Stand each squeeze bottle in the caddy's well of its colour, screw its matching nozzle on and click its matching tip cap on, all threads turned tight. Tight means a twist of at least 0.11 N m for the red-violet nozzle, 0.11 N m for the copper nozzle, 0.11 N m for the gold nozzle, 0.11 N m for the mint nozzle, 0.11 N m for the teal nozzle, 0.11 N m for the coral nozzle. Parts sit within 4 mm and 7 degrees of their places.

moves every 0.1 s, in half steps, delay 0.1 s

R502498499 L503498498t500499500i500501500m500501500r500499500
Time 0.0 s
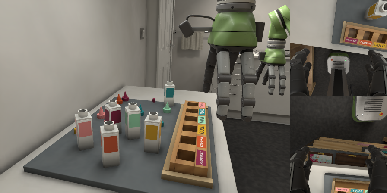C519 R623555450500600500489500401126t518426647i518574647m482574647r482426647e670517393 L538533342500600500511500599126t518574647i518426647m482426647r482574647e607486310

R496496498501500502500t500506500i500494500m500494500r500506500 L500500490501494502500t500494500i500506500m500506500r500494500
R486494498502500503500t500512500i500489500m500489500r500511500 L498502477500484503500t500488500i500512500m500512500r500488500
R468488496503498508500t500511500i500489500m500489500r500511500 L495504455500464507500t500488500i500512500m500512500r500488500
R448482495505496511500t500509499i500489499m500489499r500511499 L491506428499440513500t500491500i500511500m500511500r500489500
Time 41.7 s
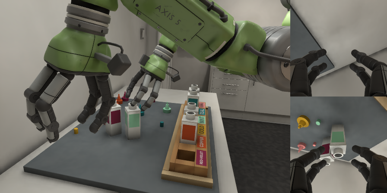C519 R494557403451586485529500404057t518463647i518537647m482537647r482463647e595531428 L471540326476597497437482424056t518536647i518464647m482464647r482535647e556513335

R494540500t500505500i500495500m500495500r500505500
R497532500t500505500i500495500m500495500r500505500
R500522500t500505500i500494500m500495500r500505500
R500510500t500505500i500494500m500495500r500505500
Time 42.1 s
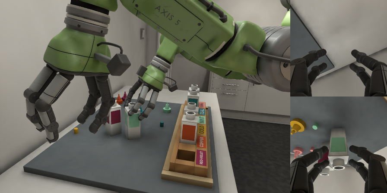C519 R493565403451586485529500404044t518470647i518531647m482531647r482470647e596534428 L471540326476597497437482424056t518536647i518464647m482464647r482535647e556513335

Rt500505500i500494500m500495500r500506500
Rt500506500i500494500m500495500r500506500
Rt500502499i500497499m500498499r500502499
Rt500505498i500492497m500493498r500507498
Rt500508497i500486496m500487496r500512496
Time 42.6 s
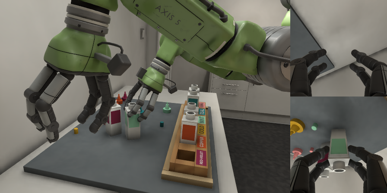C519 R493565403451586485529500404039t518473647i518528647m482528647r482473647e596534428 L471540326476597497437482424056t518536647i518464647m482464647r482535647e556513335

R504496502t500510497i500485496m500485496r500514496
R504484502m500486496
R506468503
R521446508499504501500
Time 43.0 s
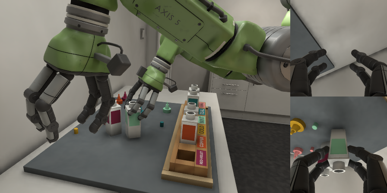C519 R493562403451586485529500404037t518474646i518527647m482527646r482473646e596533428 L471540326476597497437482424056t518536647i518464647m482464647r482535647e556513335

R542428513499510501500
R567418519497520503500
R587416526496526504500
R599422530494528503500
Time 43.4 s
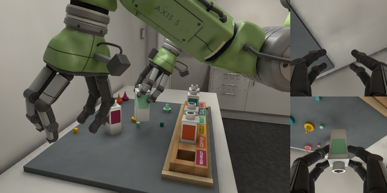C519 R502549406448584489520499402037t518474646i518527647m482527646r482473646e600532429 L471540326476597497437482424056t518536647i518464647m482464647r482535647e556513335

R604430532494528503500
R608442533496530504500
R612456535496530504500
R612478535494528505500
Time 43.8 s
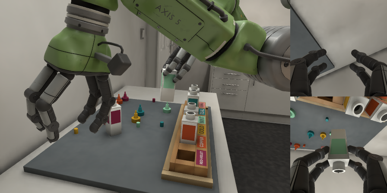C519 R527534414442582497497495400037t518474646i518527647m482527646r482473646e620532432 L471540326476597497437482424056t518536647i518464647m482464647r482535647e556513335

R606500532494528505500
R585534527494526505500
R560562521496522504500
R532578511497514503500
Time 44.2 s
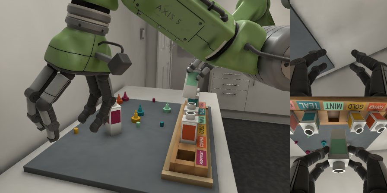C519 R544539419438579504480490403037t518474646i518527647m482527646r482473646e639538439 L471540326476597497437482424056t518536647i518464647m482464647r482535647e555513335

R513580505e549518523
R503562500499502499500e531510512 Le500498500
R503538500
R503516500
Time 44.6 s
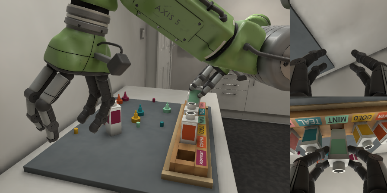C519 R545552420439579505477489403037t518474646i518527647m482527646r482473646e646541442 L471540326476597497437482424056t518536647i518464647m482464647r482535647e556512335

R504504502
hold
hold
R500508500
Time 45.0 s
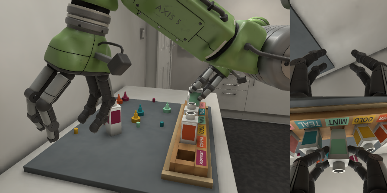C519 R546553420439579505477489403037t518474646i518527647m482527646r482473646e646541442 L471540326476597497437482424056t518536647i518464647m482464647r482535647e556512335

R500516500500502500500
R508514503
R514504506
R504504502504500493500
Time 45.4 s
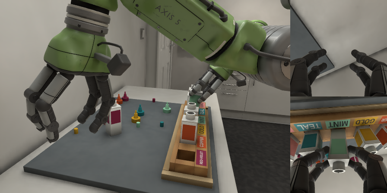C519 R546556420439579506476489404037t518474646i518527647m482527646r482473646e647541443 L471540326476597497437482424056t518536647i518464647m482464647r482535647e556512335

R492510494510500485500
R483520491512500481500
R482524489511500482500
R489524494506500489500
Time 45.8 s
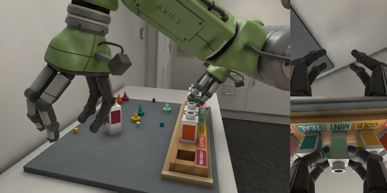C519 R544559419449585512475498403037t518474646i518527646m482526646r482473646e639541439 L471540326476597497437482424056t518536647i518464647m482464647r482535647e556512335

R499524499
R504518502
R503510500
R503502500500500500500m500488497
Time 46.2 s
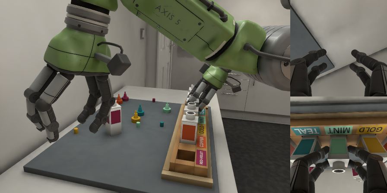C519 R543563418450586513475500403037t518474646i518527646m482526646r482473646e639541439 L471540326476597497437482424056t518536647i518464647m482464647r482535647e556512335

hold
hold
R501500501
Rt500507498i500489497m500491498r500510497
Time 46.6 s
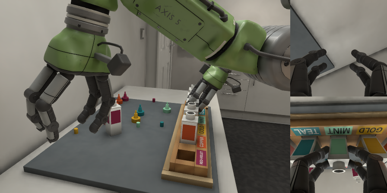C519 R543564418450586513475500403037t518474646i518527646m482527646r482473646e639542439 L471540326476597497437482424056t518536647i518464647m482464647r482535647e556512335

R503500500500498500500t500502499i500496499m500497499r500504499
Rt500499500i500501500m500501500r500499500
R501500501500496500500t500499500i500501500m500501500r500499500
Rt500498500i500502500m500502500r500498500
R501500501500496500500t500498500i500502500m500502500r500498500
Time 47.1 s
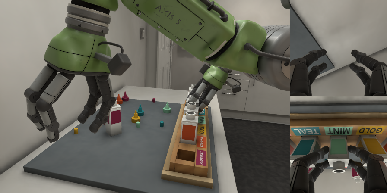C519 R543564418450586512477500403040t518472646i518528647m482528646r482472646e639542439 L471540326476597497437482424056t518536647i518464647m482464647r482535647e556512335

R503498500t500494500i500506500m500506500r500494500
R504484502t500490500i500510500m500510500r500490500
R506464500
R507438499500498500500
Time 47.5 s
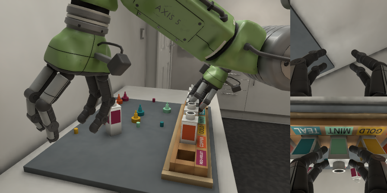C519 R543562418450586511479500402055t518464646i518535647m482535646r482465647e638541439 L471540326476597497437482424056t518536647i518464647m482464647r482535647e556512335

R502418496501494499500
R473412495502484493500
R438420492505476487500
R403434492505466485500
